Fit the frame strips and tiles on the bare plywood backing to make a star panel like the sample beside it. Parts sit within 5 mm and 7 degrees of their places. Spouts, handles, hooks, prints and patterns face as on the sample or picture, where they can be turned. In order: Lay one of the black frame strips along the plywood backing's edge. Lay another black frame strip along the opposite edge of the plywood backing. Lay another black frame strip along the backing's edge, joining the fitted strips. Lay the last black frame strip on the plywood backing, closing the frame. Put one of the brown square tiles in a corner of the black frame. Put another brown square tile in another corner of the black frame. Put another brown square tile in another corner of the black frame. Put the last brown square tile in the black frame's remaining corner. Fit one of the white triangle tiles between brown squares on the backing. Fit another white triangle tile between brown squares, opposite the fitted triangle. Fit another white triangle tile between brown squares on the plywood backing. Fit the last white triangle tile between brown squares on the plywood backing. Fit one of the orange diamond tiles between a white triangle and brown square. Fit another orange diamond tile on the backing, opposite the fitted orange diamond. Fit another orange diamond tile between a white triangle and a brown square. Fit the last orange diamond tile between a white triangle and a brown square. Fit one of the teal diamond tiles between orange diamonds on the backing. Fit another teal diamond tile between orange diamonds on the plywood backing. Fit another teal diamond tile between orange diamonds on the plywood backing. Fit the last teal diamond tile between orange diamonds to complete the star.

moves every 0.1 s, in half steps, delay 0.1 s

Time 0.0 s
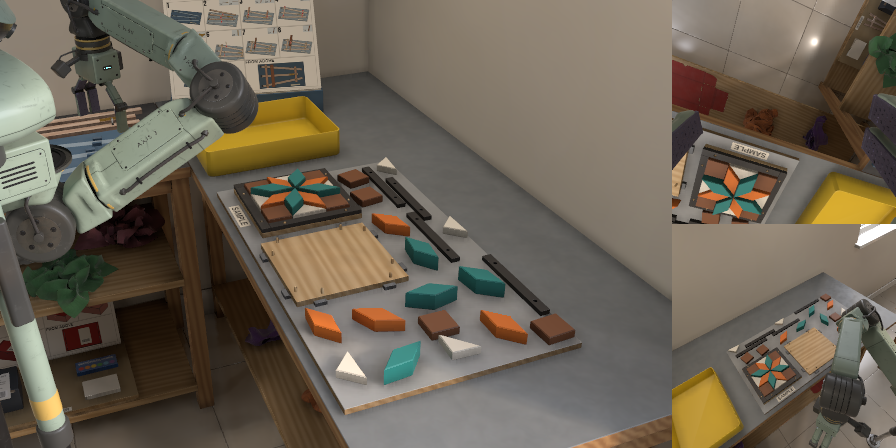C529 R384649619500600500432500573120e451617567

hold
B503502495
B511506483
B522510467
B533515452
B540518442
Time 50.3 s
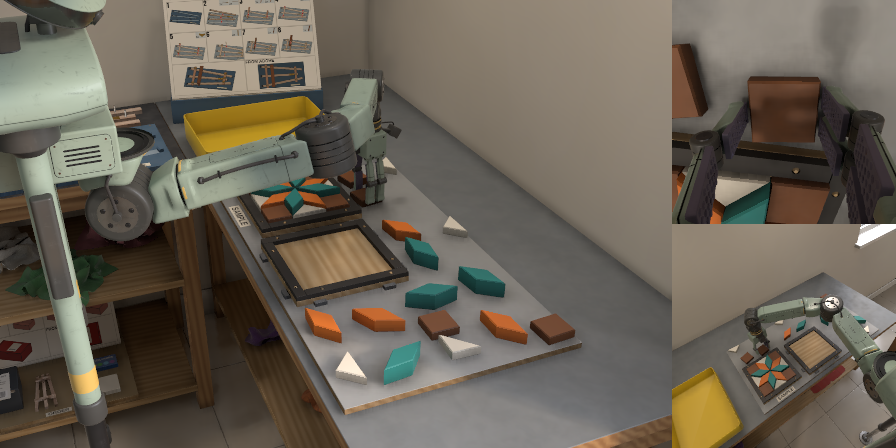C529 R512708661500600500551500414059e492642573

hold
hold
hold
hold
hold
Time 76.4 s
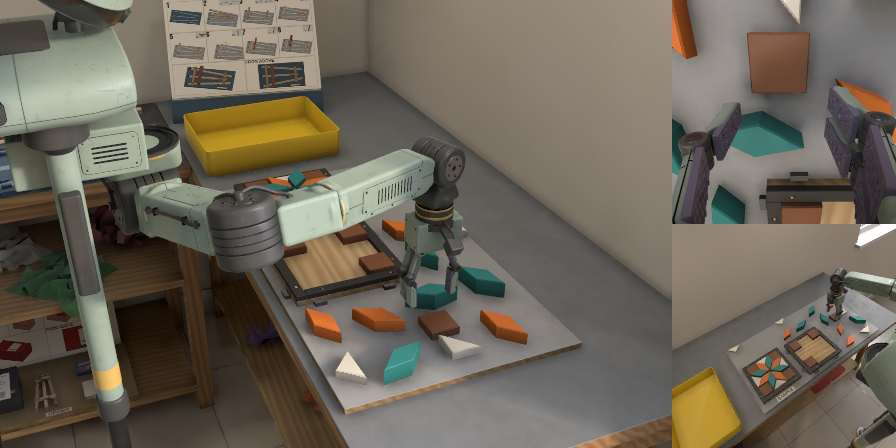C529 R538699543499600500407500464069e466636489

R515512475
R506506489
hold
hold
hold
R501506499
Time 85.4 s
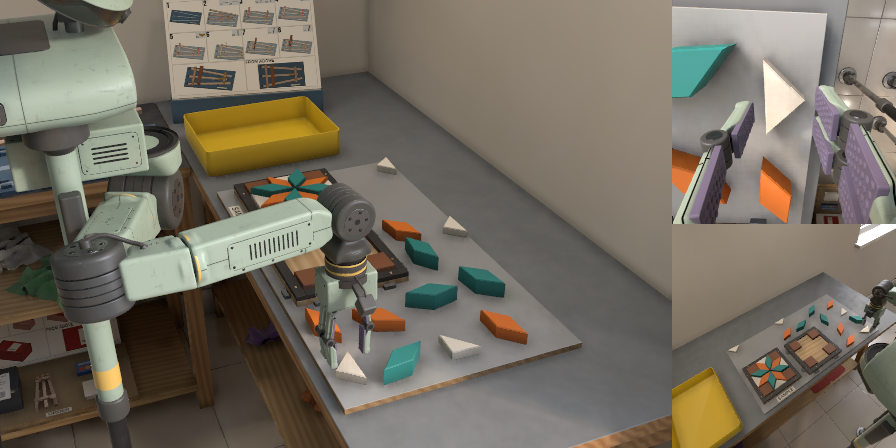C529 R500701508500600500409500460049e418643471

R501520501
R501524501
R501524501
R500518500500500500490
R499512499
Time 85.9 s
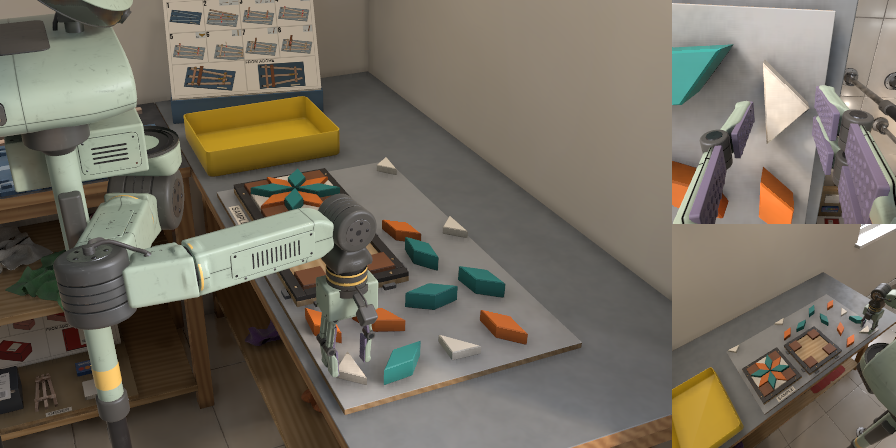C529 R501706508500600500409500459049e419645470

R500506500
R500502500
hold
R500500500500502500487
hold
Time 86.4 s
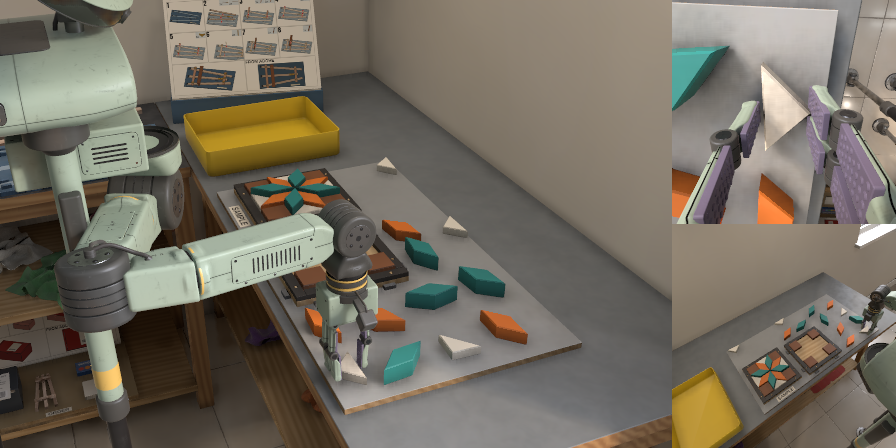C529 R501708508500600500409500459039e418646470

hold
hold
hold
hold
R500500500500500500490
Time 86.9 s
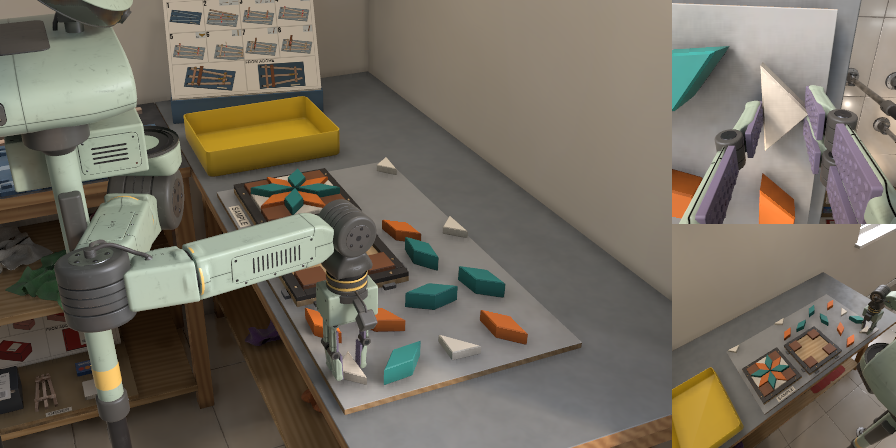C529 R501708508500600500408500460033e419646470

hold
hold
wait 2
R500490500
R499480501500498500500
R498464510500494500500
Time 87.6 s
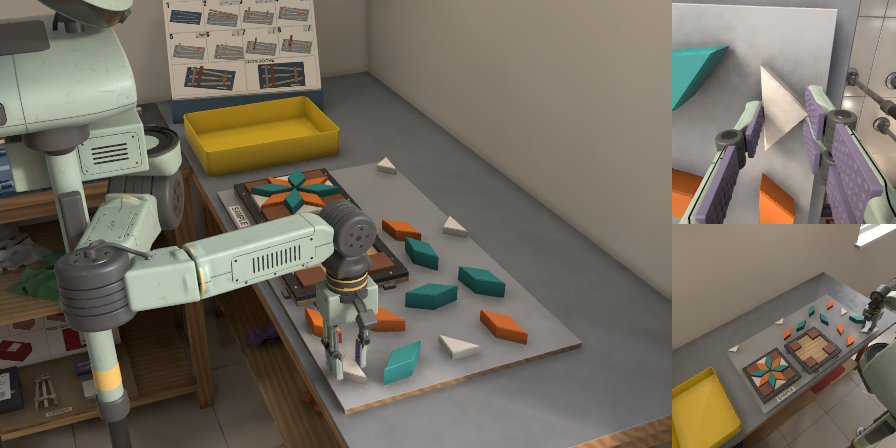C529 R501707508500600500408500460033e419646470

R496454525500488500500
R493456549499480501500
R492466569499472501500
R490480579500466500500
R489490583501464501500
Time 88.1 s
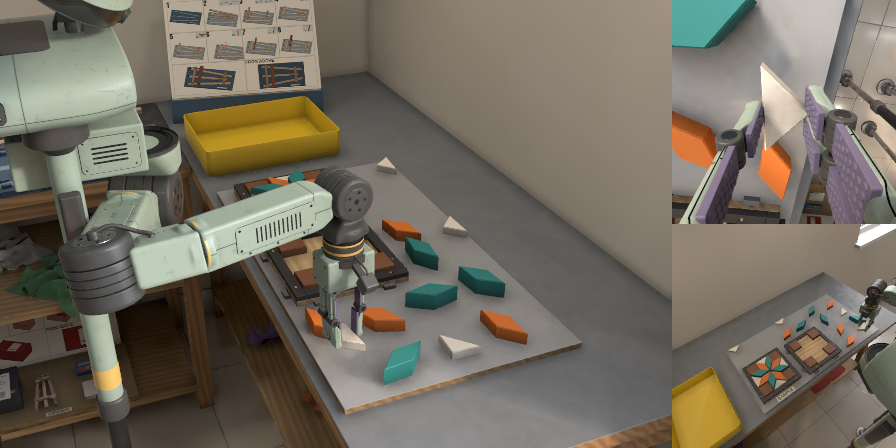C529 R499697518500600499415500447033e422640471

R490496584501464501500e551502505
R490498584503464500500
R489500583503464500500
R487500584500462500500
R490500584500462500500
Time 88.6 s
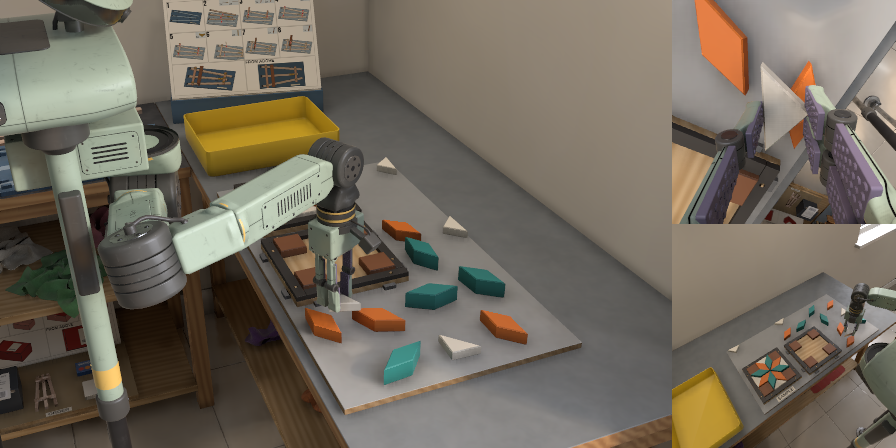C529 R496695543500600500440500420033e439638475

R492500583501464501500
R489502583501466501500
R489502583501466499500
R489500583501464499500
R490500582500464500500e576498545
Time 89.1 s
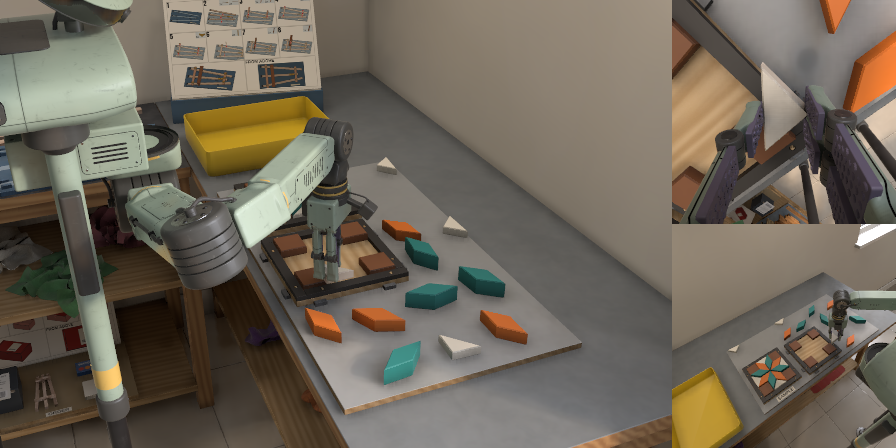C529 R493696564500600499468499405033e455636482

R489500583501464501500e577502552
R490500584501464501500e575500556
R489500583501464499500
R489500583501464499500
R490500584501464501500
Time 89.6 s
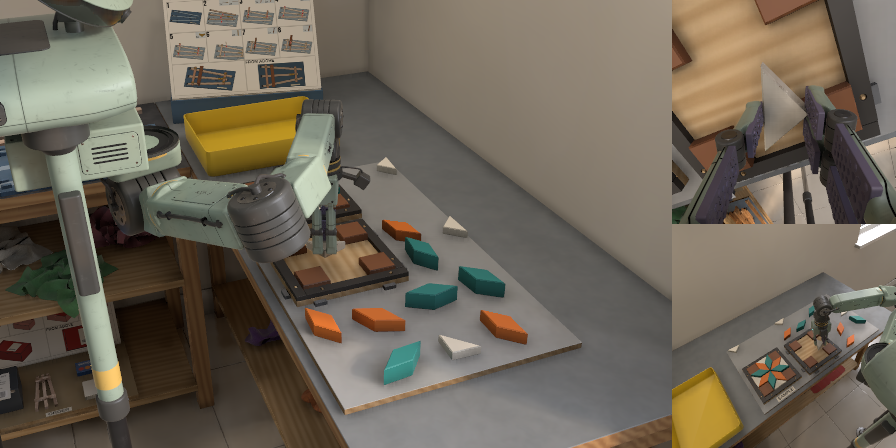C529 R490696586500600499501499400033e476635497

R492502583501464501500
R491510576501468499500
R491516565501472499500
R493514546501480499500
R496510528500488500500
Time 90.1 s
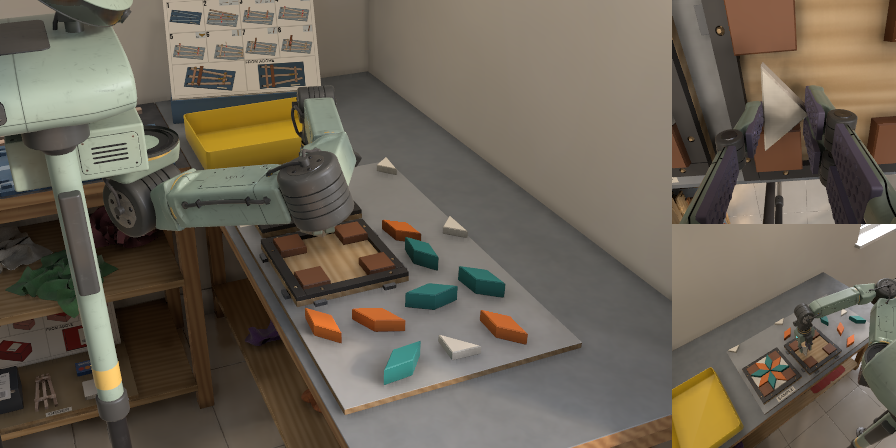C529 R487697607500600499531499405033e490635517

R499504511
hold
hold
hold
R499504499
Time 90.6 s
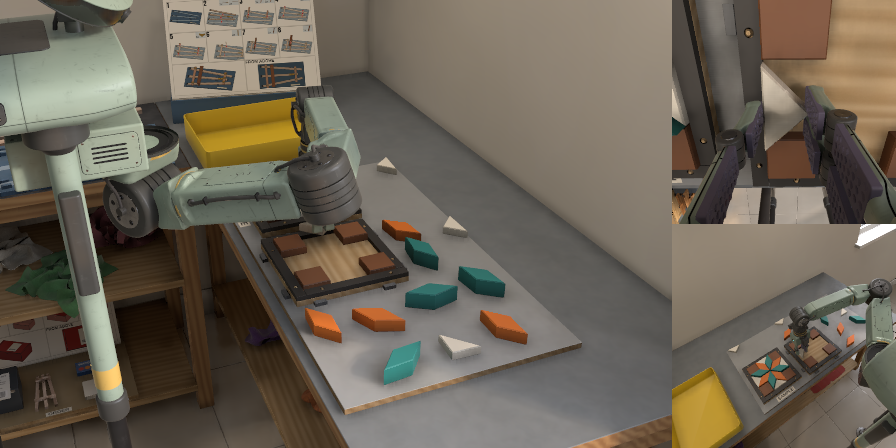C529 R487699610500600499537499407033e493635521

R499508499501498501500
R499510499
R500510500500500500500
R500510500
R500510500
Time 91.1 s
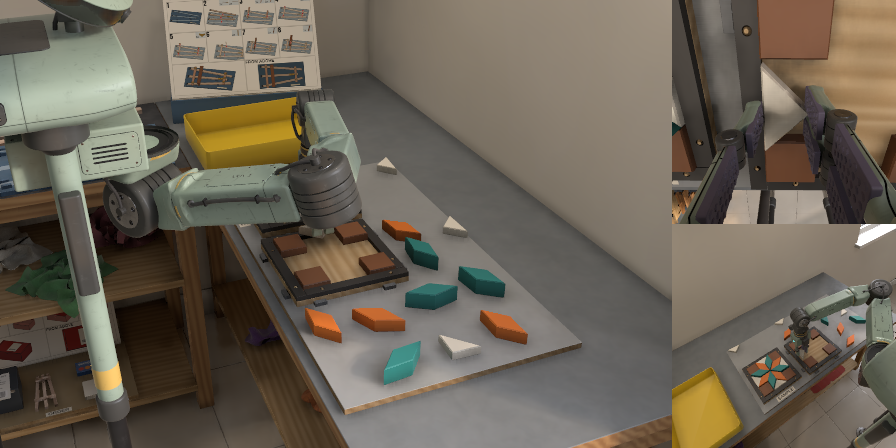C529 R487701610500600500537500407033e493636520

R500510500
R500508500
R499508501
R499510501
R499510501
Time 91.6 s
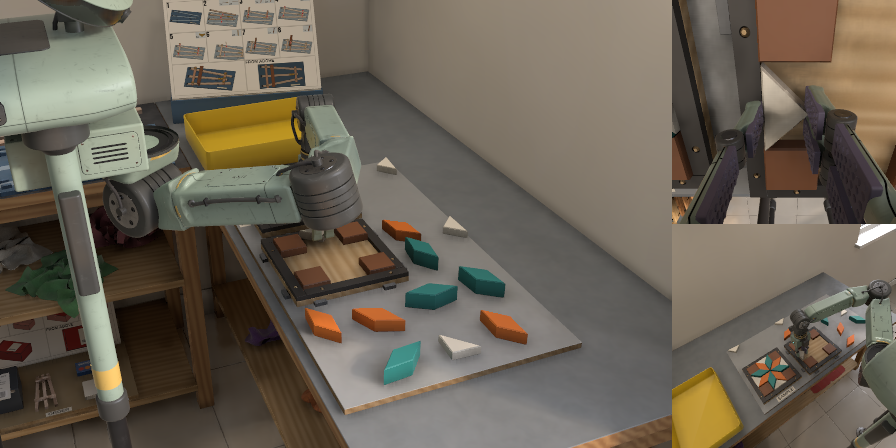C529 R487703610500600500537500407033e493637520

R499508501
hold
hold
R501502501500500500510
R501500501500500500509
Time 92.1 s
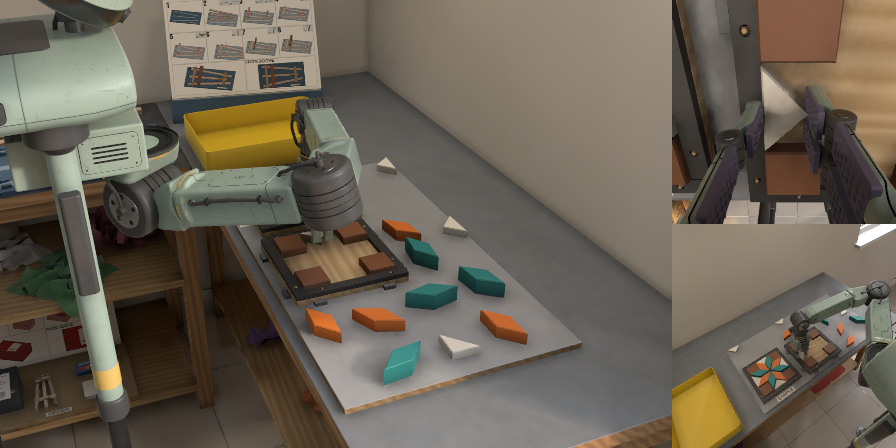C529 R486705611500600500537500407033e494638521

hold
hold
hold
hold
R500490500
R500480500500500500510e499498499
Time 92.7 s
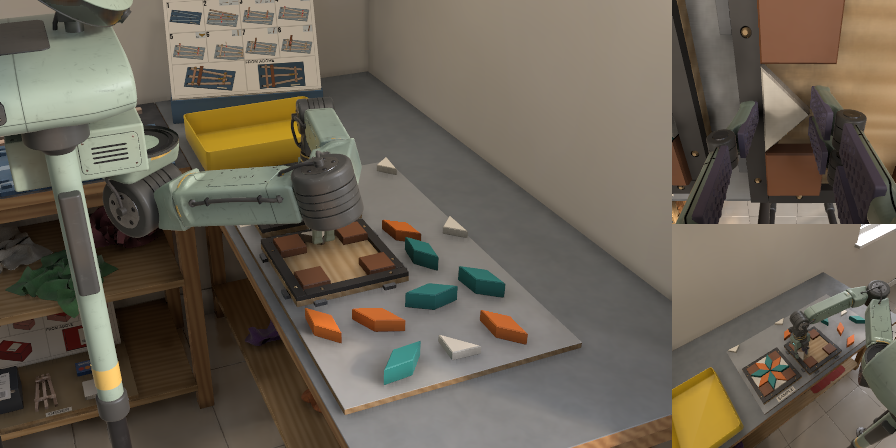C529 R486705611500600500537500407042e494638521

R504468510500494500500
R510462523500488500500
R520464546500478500500
R527474565500470500500
R533484578500464500500
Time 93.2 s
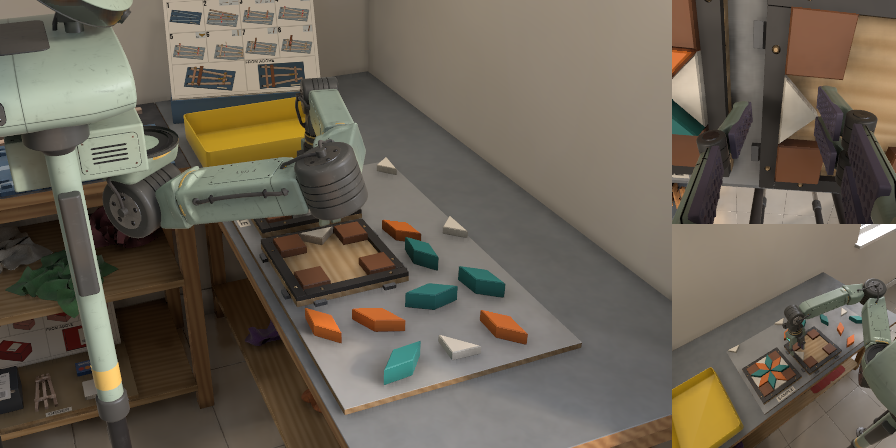C529 R490695620500600500551500414052e497636530

R536494581500462500500
R536500581500460500500
R534500580501462499500
R534500580501462499500
R536500581501460499500
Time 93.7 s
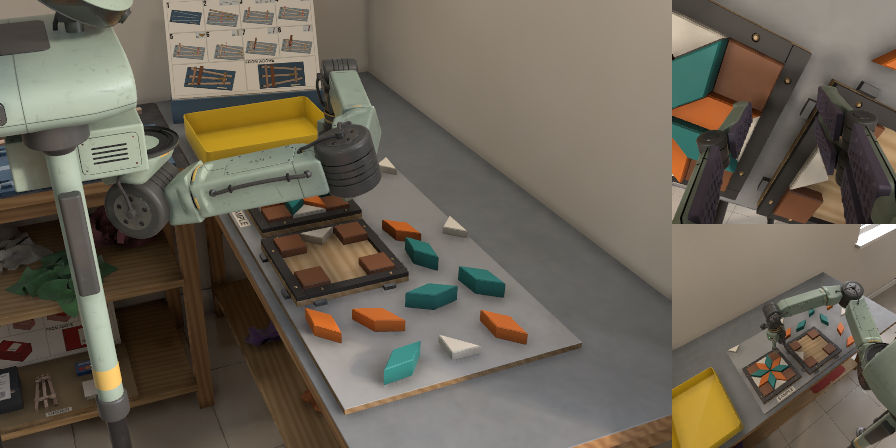C529 R500694642499600500578500437052e502638552

R536502581501460499500
R534502580501462499500
R534502580501462499500
R536500581501460499500
R534500580501462499500
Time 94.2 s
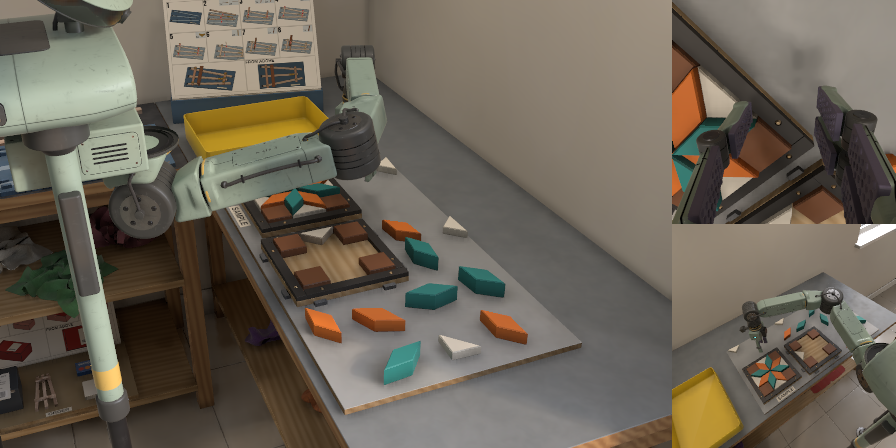C529 R508694661499600499594501466052e503641569

R534500580501462499500
R536500578501462499500
R537502580501462499500
R536508581503462497500
R536514581503462497500
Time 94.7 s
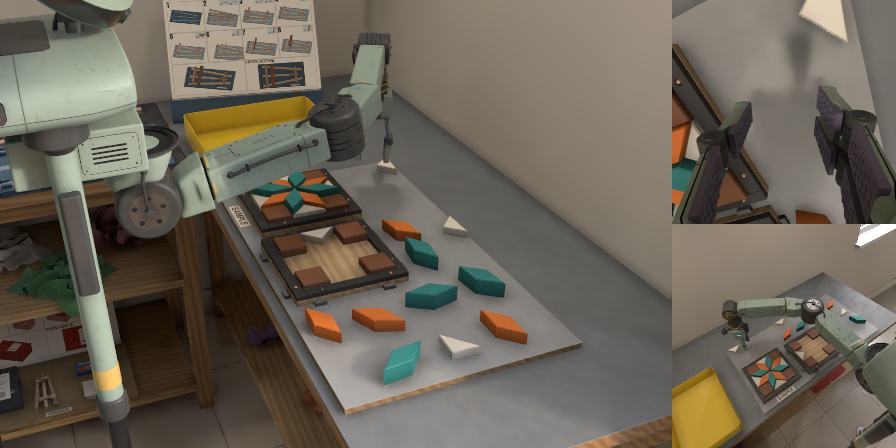C529 R517694683499600499600501502052e497643593

R533522572500464497500
R528528564500470497500
R519526545501480499500
R514516525503488497500
R508508512
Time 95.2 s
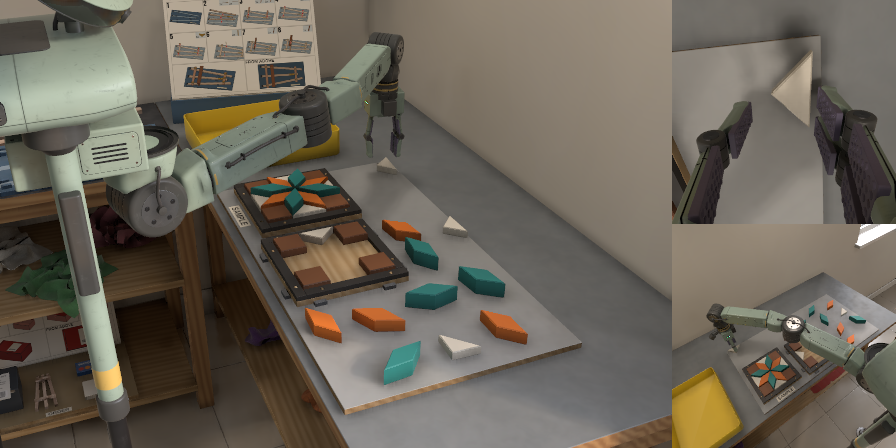C529 R523700699499600500596501528052e481648619

R504502504500498497500
hold
hold
R501508501
R501514501
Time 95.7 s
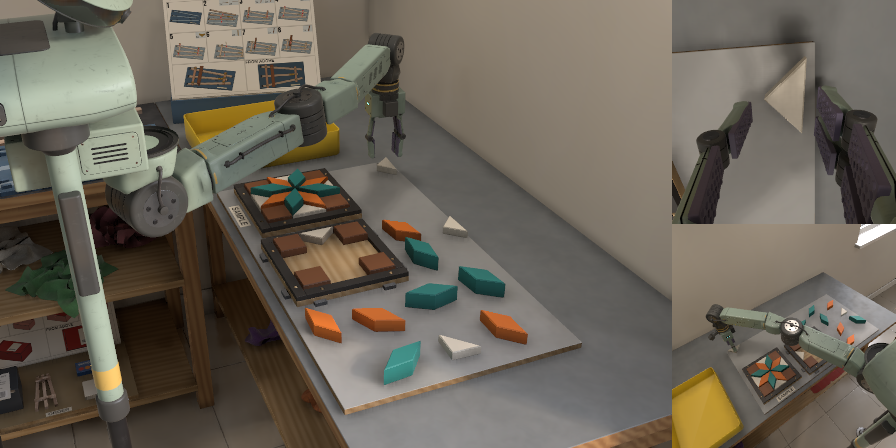C529 R524701700500600500595500530052e479649622

R500522500
R500524500
R500522500
R500518500500500500490
R500512500
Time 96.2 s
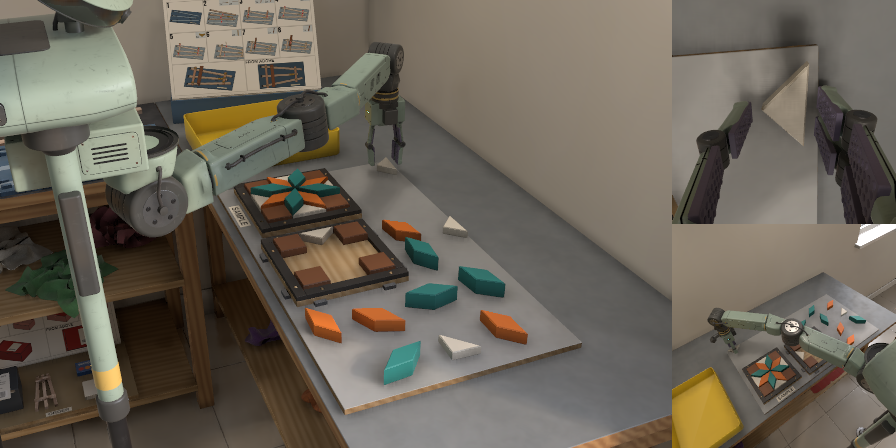C529 R524706700500600500596500530052e480651621

R500506500
R500502500
R500502500500500500487
hold
hold
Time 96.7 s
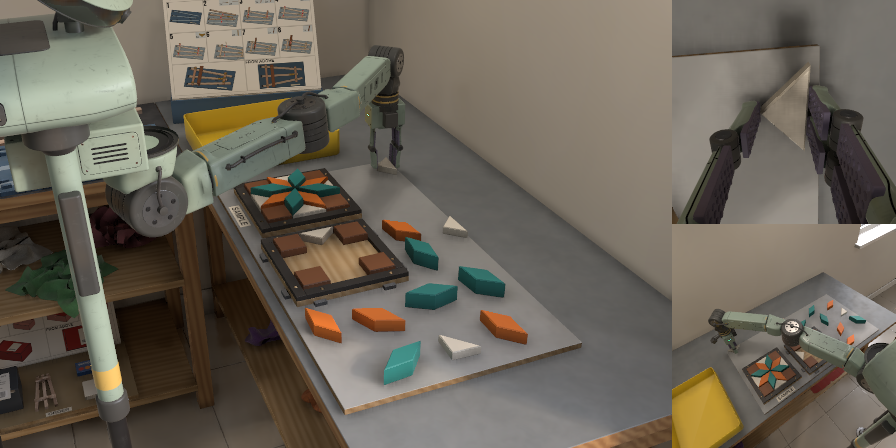C529 R524708700500600500596500530038e480652621

hold
hold
hold
hold
hold
R500490500
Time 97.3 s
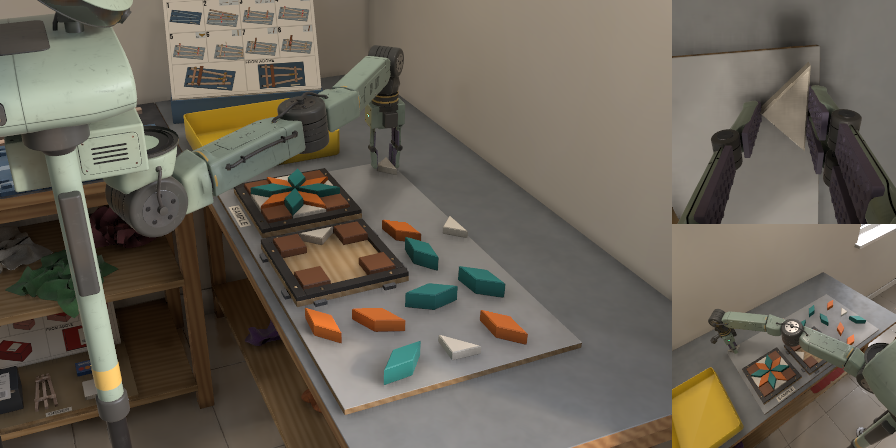C529 R524708700500600500596500530037e480652621

R500478497500502500500
R498464486500506500500
R494456470500510500500
R490456444501520501500
R484466420501528501500
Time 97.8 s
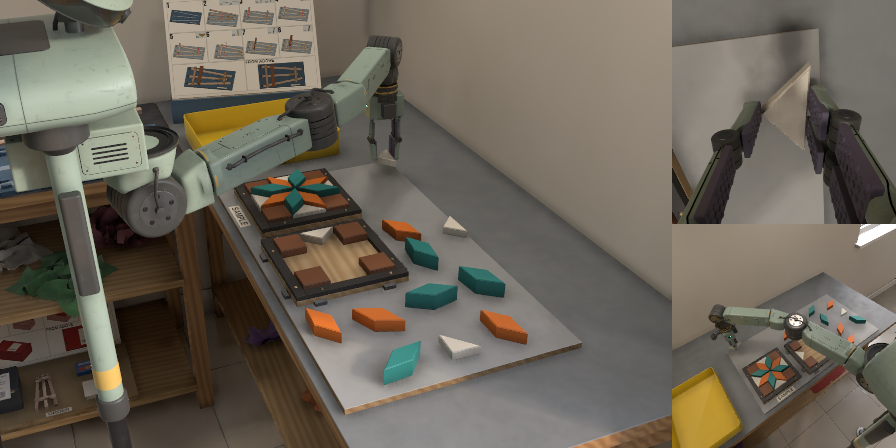C529 R523700696501600500597499524037e485648616

R482478403500532503500
R480488397500534503500
R480496397500536503500
R480498397499536501500
R480500397497536503500
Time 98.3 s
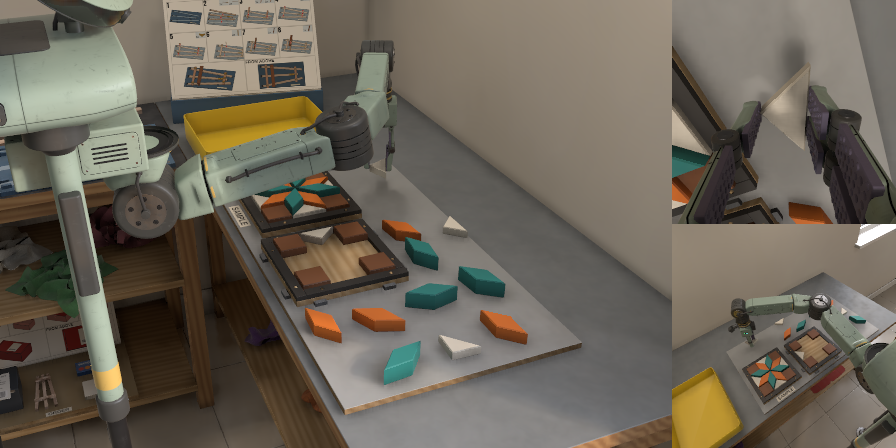C529 R519696670501600501600499493037e500643584

R478500398498536504500e513500399
R480500397500536503500
R481500399499534501500
R481500399499536501500
R481502399499536501500
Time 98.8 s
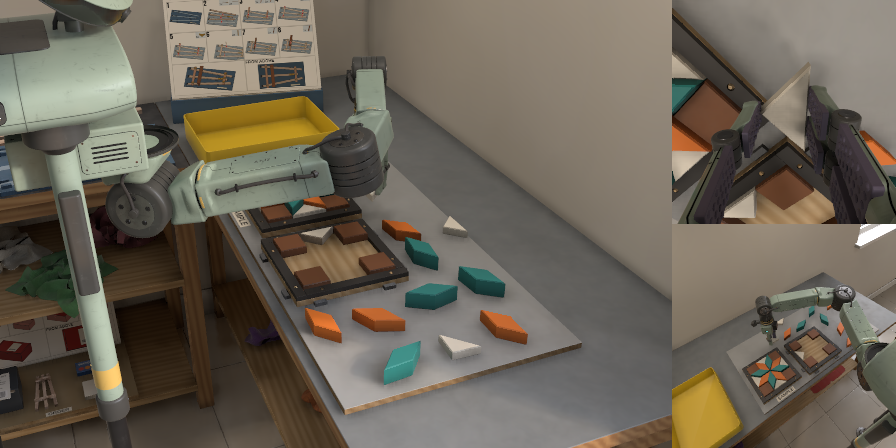C529 R513696639501600501591499458037e503641549

R480502397500536503500
R481500399500536503500
R480498397499536501500
R480500397499536501500
R481500399499536501500
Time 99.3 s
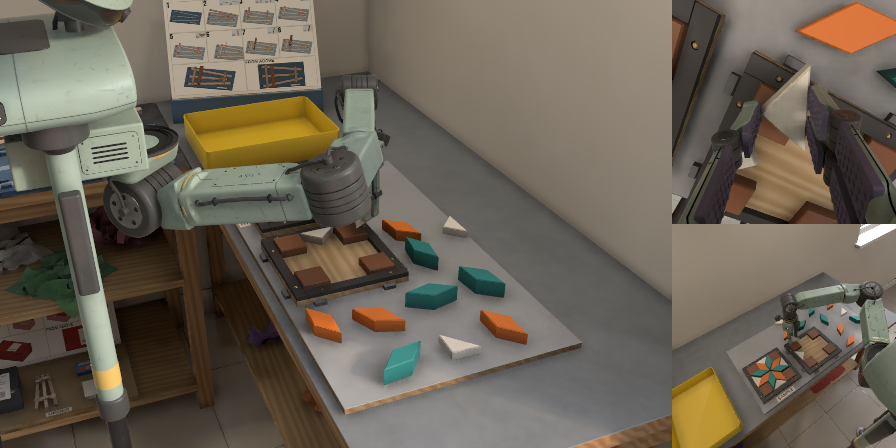C529 R508696614501600501575500433037e497639527

R481500399500536503500e446502408
R481500399500536503500e441510408
R482502400499534501500
R482508406499532501500
R484514420499528501500
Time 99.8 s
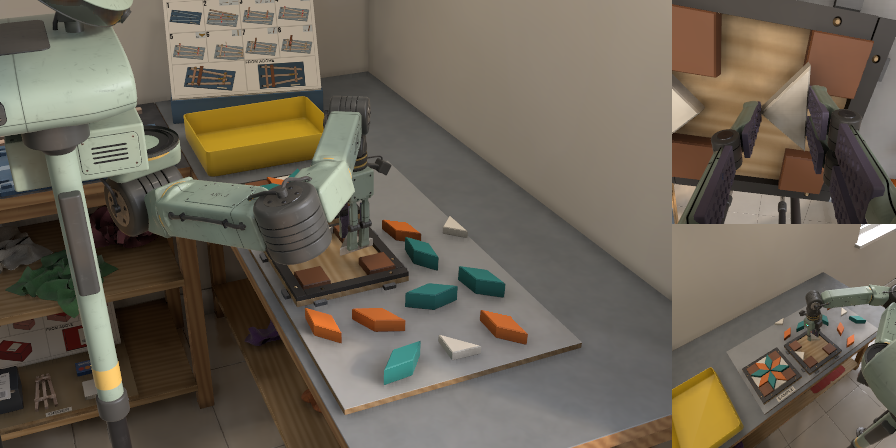C529 R502696587500600500549500413037e482640502

R490516441499520501500
R493512466500512500500
R497506484500506500500
hold
hold
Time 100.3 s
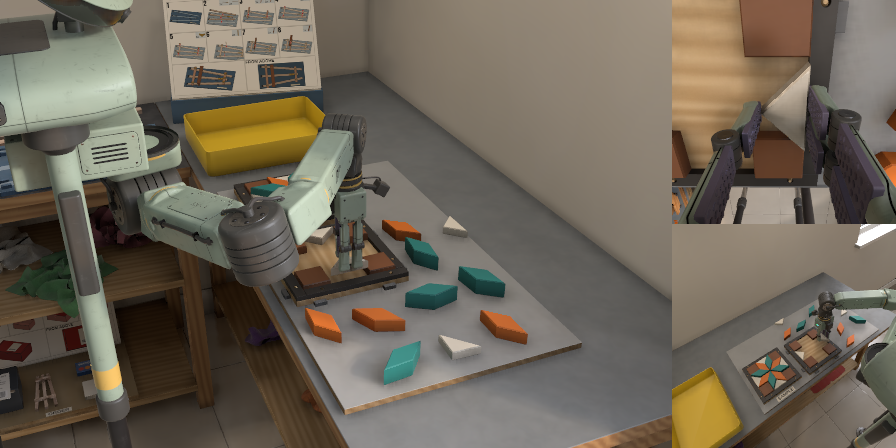C529 R500699576500600500537500407037e470642490

hold
R500502500
R501506499
R503508500
R503508500
R500510500
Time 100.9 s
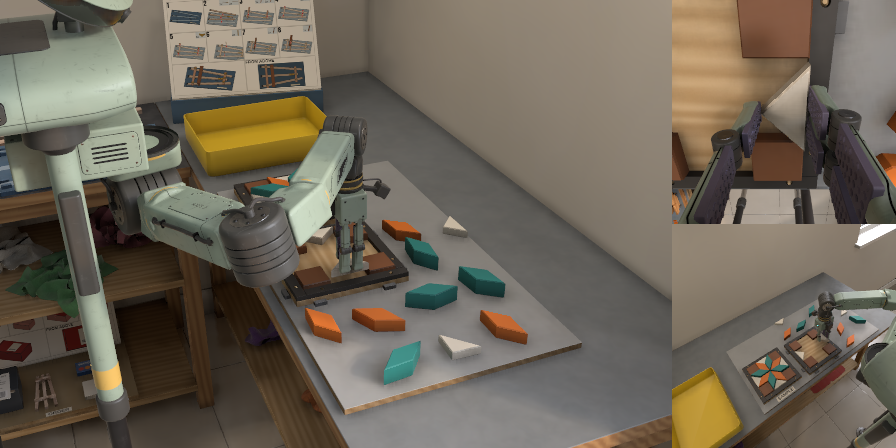C529 R501700576500600500537500407037e471642490

R500510500
R500510500
R500510500
R499510499
R499510499
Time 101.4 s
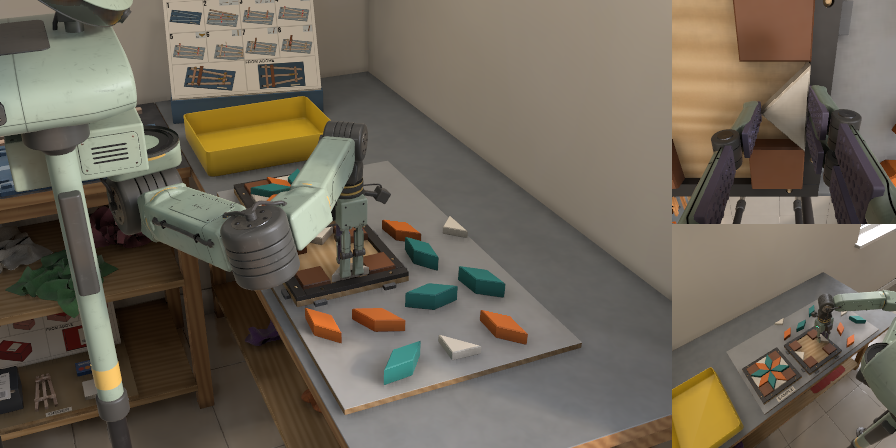C529 R501703576500600500537500407037e471644490

R500508497
R501508499
R501506499
hold
hold
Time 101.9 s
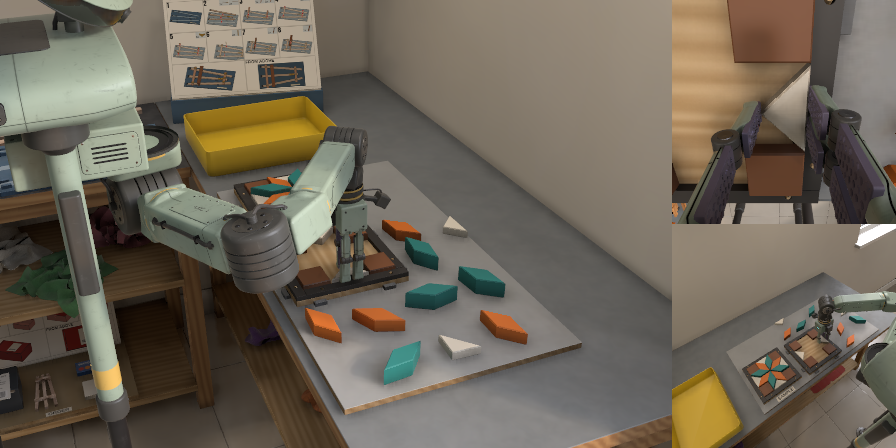C529 R501705575500600500537500407037e471645490

R500502500500500500510
R500500500500500500509
hold
hold
hold
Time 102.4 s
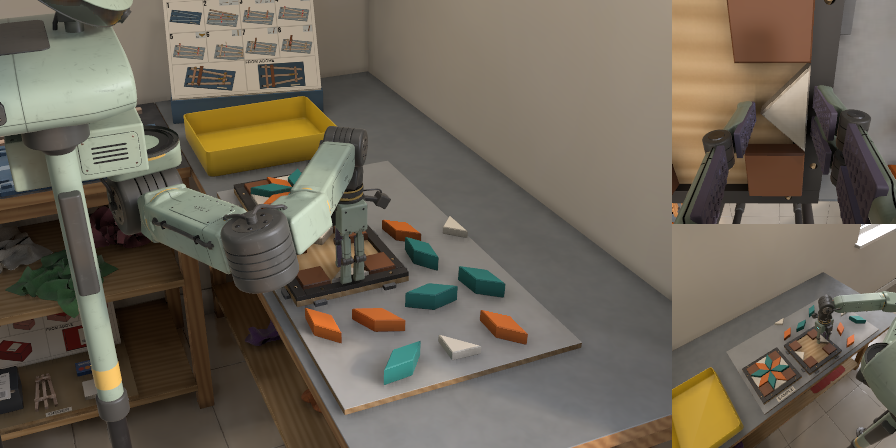C529 R501705575500600500537500407046e471645490

hold
R500492500
R501482499
R509468489500504500503
R519460480500510500503
R536464462500516500500
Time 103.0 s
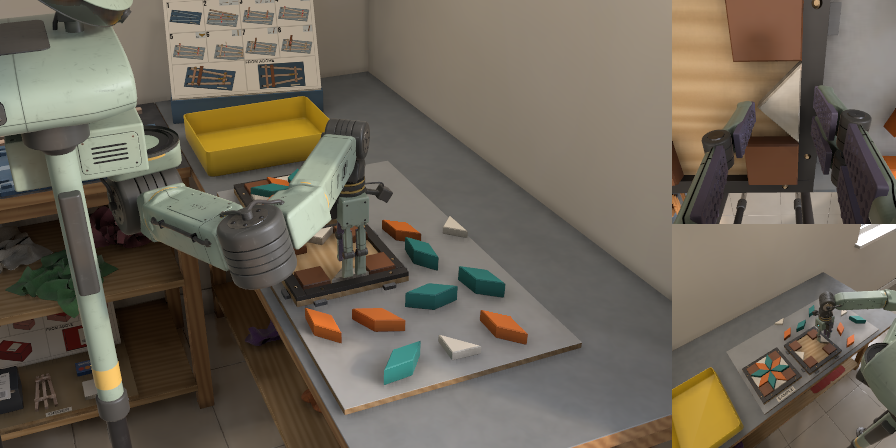C529 R502700574500600500535500406049e470643490

R552476447500524500500
R561486436500530500500
R564494434500530500500
R564498434500530500500
R563500435499530499500
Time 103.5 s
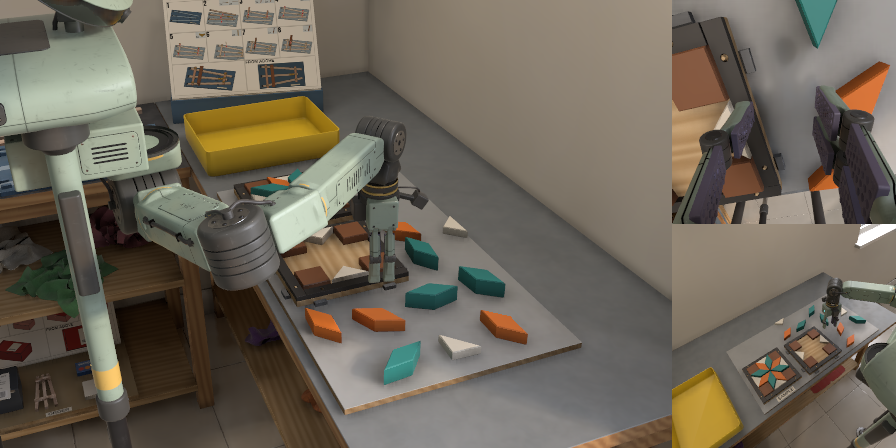C529 R517695559500600501512501401049e464640486

R563500435499530499500
R564500434499530499500e503508500
R563500432499530499500
R563502435499530499500
R563504435499530499500
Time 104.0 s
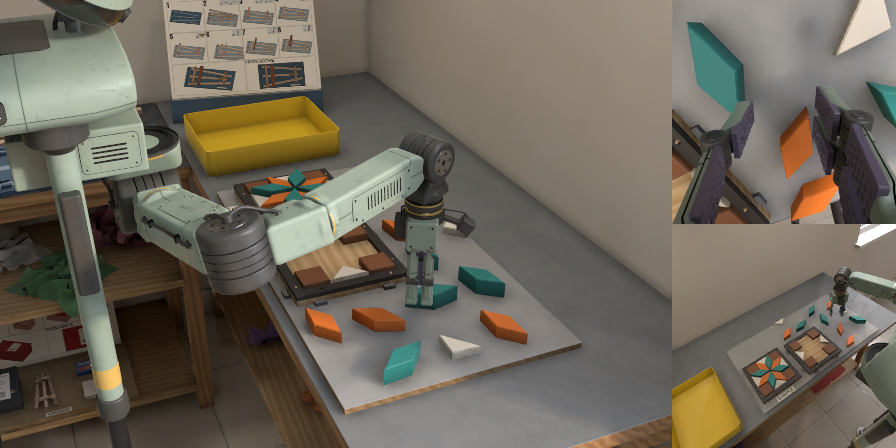C529 R534695541500600501483501401049e463642485

R561510436499530499500
R557518443499526499500
R551524452500524500500
R536522465499518499500
R521514478499510499500
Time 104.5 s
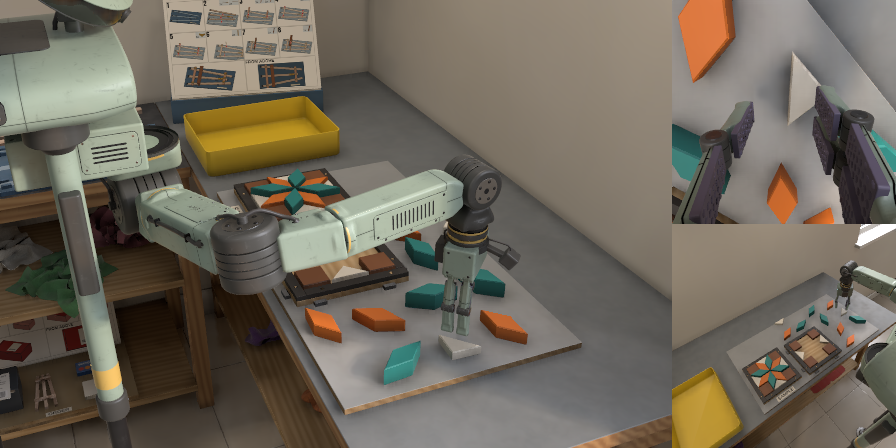C529 R550700525500600501458500409049e468644488

R509506492
hold
hold
R500500500
B499500500
B493499500
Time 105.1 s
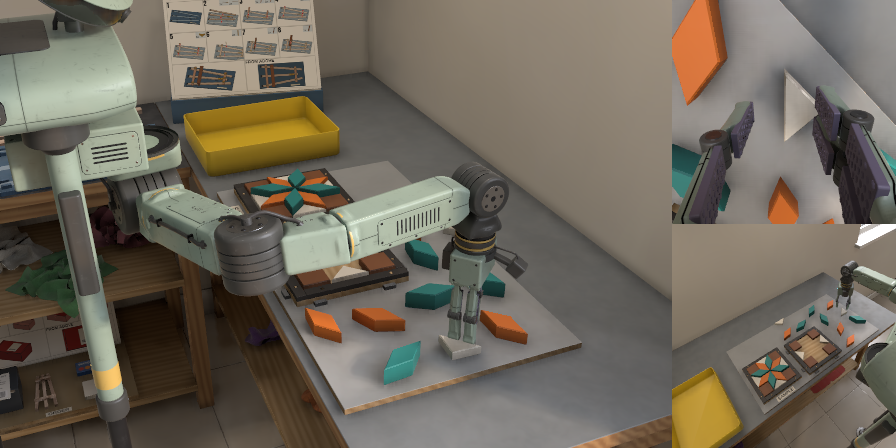C529 R551700524500600500457500410049e468645488

B486498500
B484498500
hold
hold
hold
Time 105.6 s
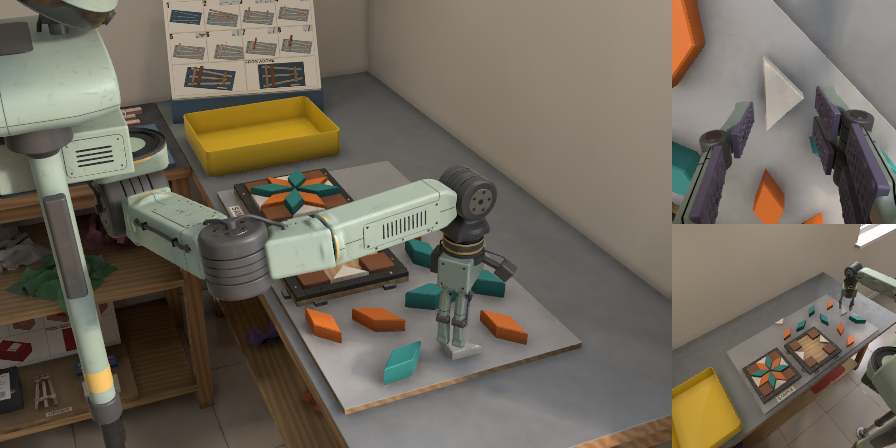C529 R546700521500600500457500410049e463645485

hold
hold
hold
R500502500
R500506500
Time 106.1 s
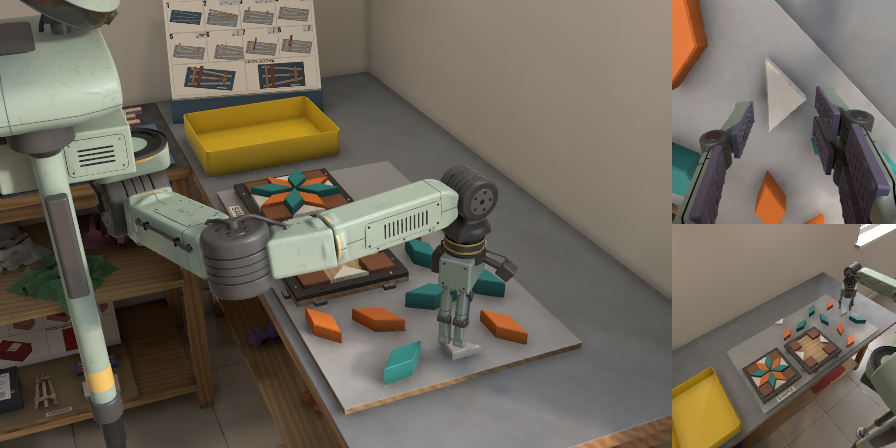C529 R547700521500600500457500410049e464645485

R500514500
R500522500
R500526500
R500524497
R500520500500500500489
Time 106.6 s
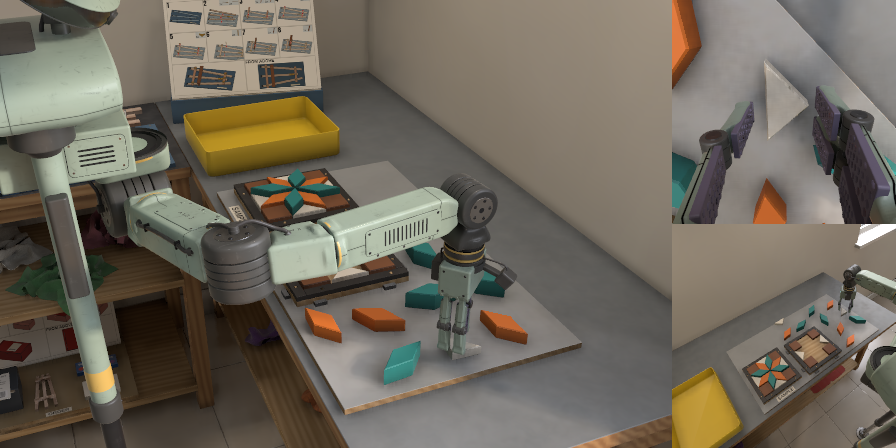C529 R547705521500600500457500410049e464647485

R500512500
R500508500
hold
hold
R500500500500500500487
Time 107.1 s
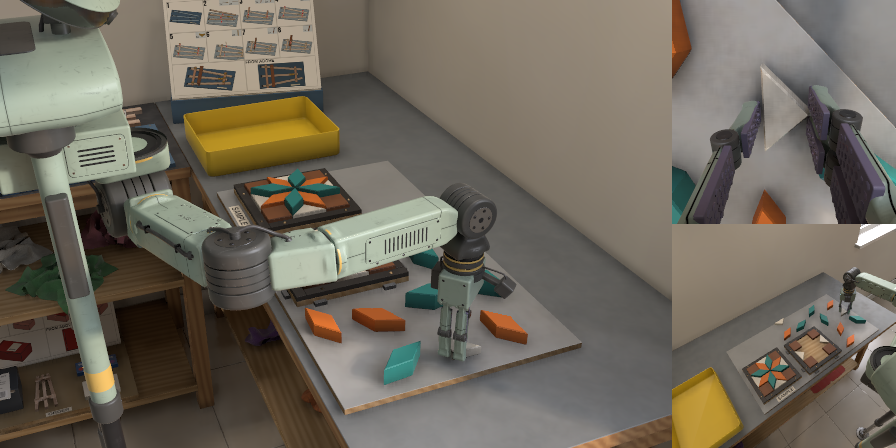C529 R547708521500600500457500410038e464648485

hold
hold
hold
hold
hold
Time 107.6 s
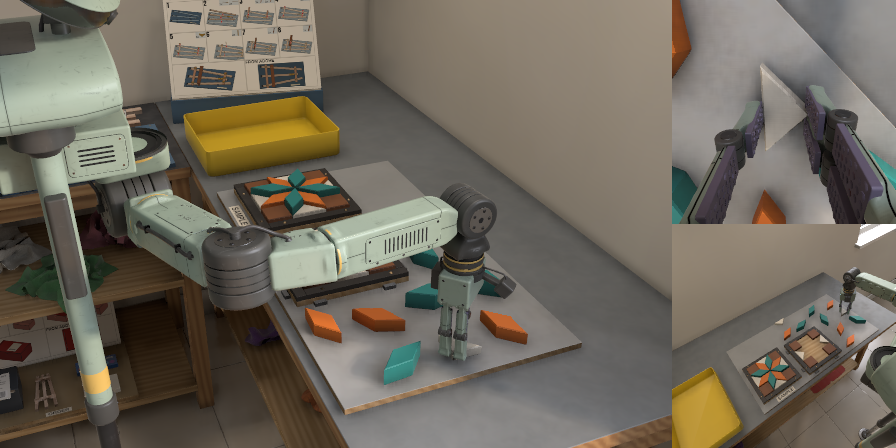C529 R547708521500600500457500410033e464648485

hold
R500500500500500500490
hold
hold
hold
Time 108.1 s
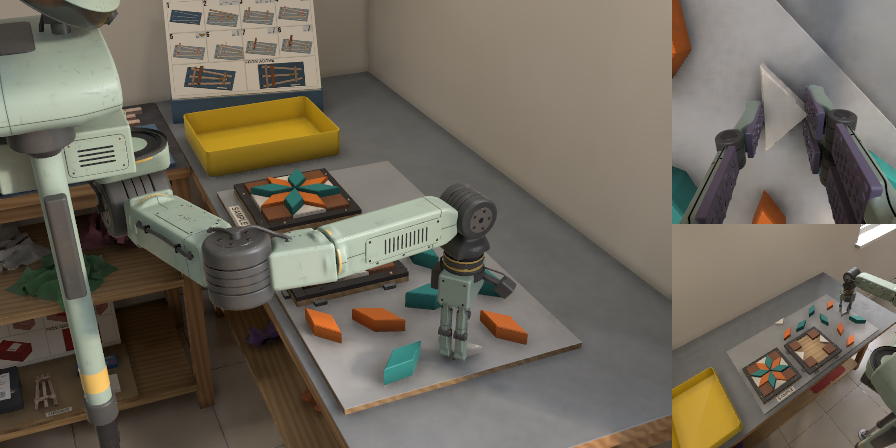C529 R547708521500600500457500410033e464648485

hold
R500490500
R499478501
R494462505500496500500
R488452511500488500500
R478454520500478500500
R469462531500468500500
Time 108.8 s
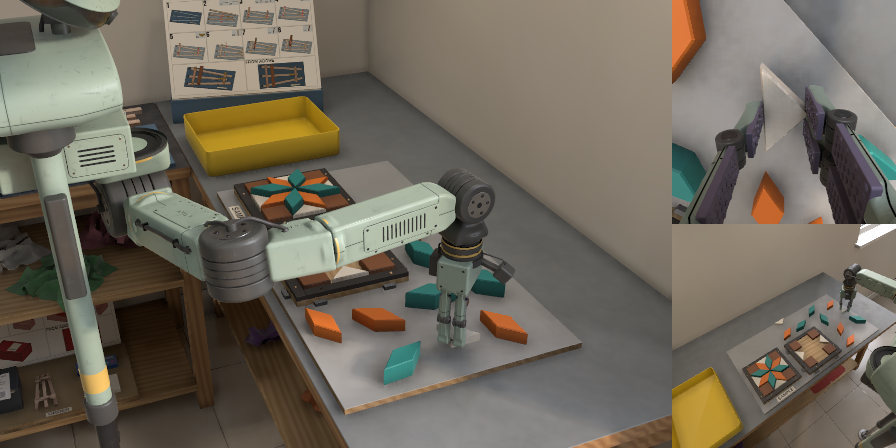C529 R545700522500600500460500408033e463644485

R464476535499464501500
R460486536500462503500
R459496538501460501500
R461500538501460501500
R461500538500460500500
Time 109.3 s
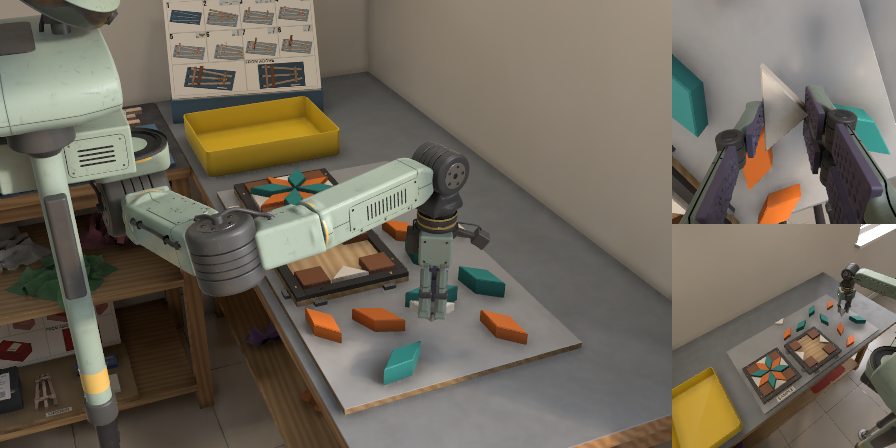C529 R535695531500600500493500400033e459642483

R460500536500462500500
R460500536501462501500
R461500538501460501500
R461500538500460500500
R460500536500462500500
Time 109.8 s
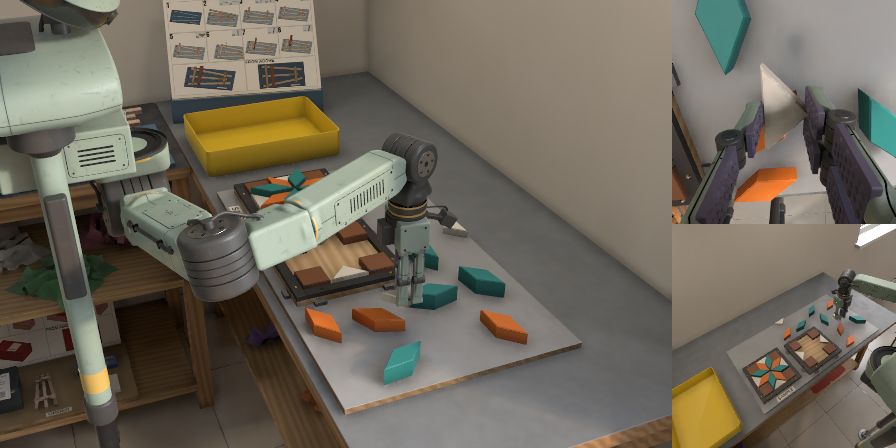C529 R525695541500600500530500405033e457642482

R460500536501462501500
R461500538501462501500
R461500538500462503500
R460500536499460501500e508510503
R461500535500462500500
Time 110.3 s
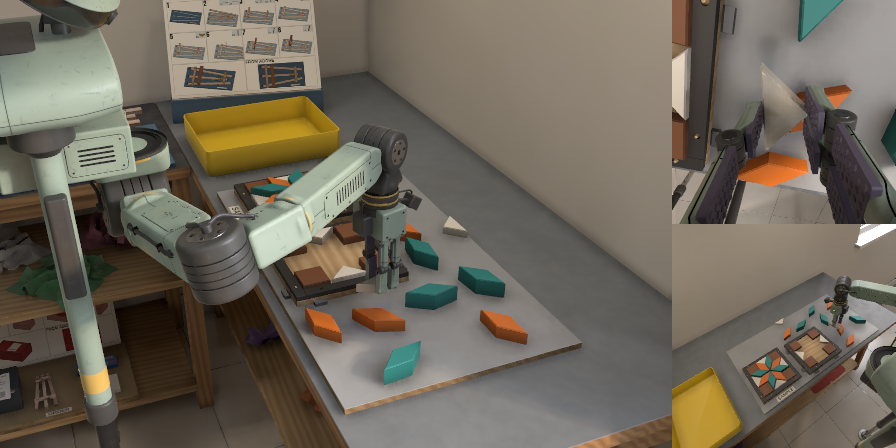C529 R514695551500600500562500421033e457643482

R461500538501462501500
R460500539501460501500
R461500538500462500500
R460500536500460500500
R460500536501460501500
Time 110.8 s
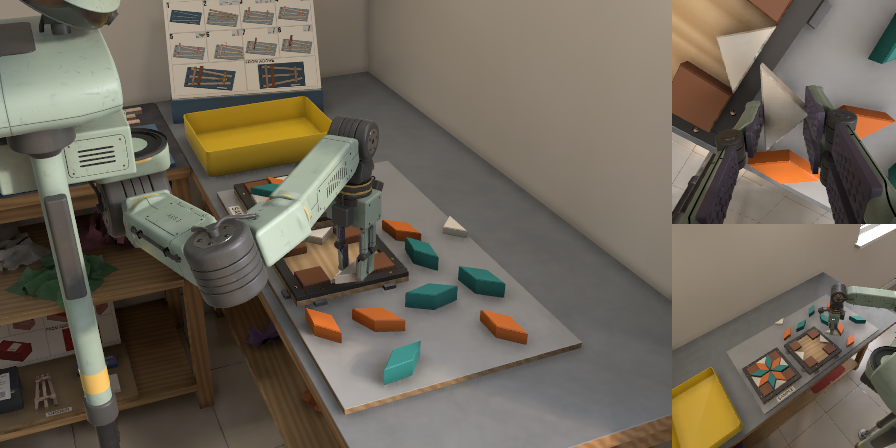C529 R503695561500600500586500449033e460645483

R460500536501462501500
R463500536500462500500
R461500538500462500500
R461500538501462501500
R460500536501462501500
